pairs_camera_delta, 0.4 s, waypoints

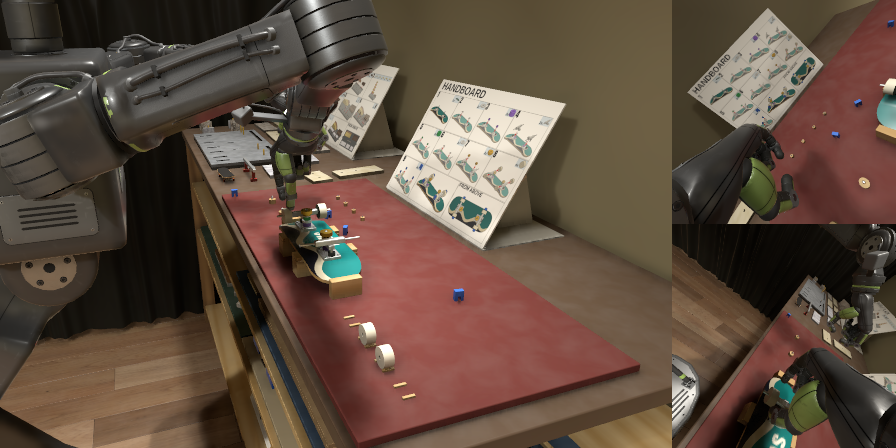R -90 -48 1001, 0 93 36, -34 -33 88, 23, tips 15 21 124, 15 73 125, 6 43 73, -10 40 63, -21 39 58. L -73 -158 1227, 1 93 36, -100 1 1, 13, tips 18 -27 106, 18 -67 108, 6 -44 74, -10 -40 66, -21 -39 59. Base. Camera 425, -1 -93 -36

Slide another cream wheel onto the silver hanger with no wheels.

R: position x=+21 y=+2 z=-55 rotation rx=+0.0 ry=-0.1 rz=+0.0 grip=-1 thumb thumb_x=+0 thumb_y=+0 thumb_z=+0 index index_x=+0 index_y=+0 index_z=+0 middle middle_x=+0 middle_y=+0 middle_z=+1 ring ring_x=+0 ring_y=+0 ring_z=+3 little little_x=+0 little_y=+0 little_z=+2 | L: position x=+0 y=+0 z=+0 rotation rx=+0.1 ry=+0.0 rz=+0.0 grip=+1 thumb thumb_x=+0 thumb_y=+0 thumb_z=+0 index index_x=+0 index_y=+0 index_z=+0 middle middle_x=+0 middle_y=+0 middle_z=+0 ring ring_x=+0 ring_y=+0 ring_z=+0 little little_x=+0 little_y=+0 little_z=+0 | base forward=+0 left=+0 turn_left=+0.0
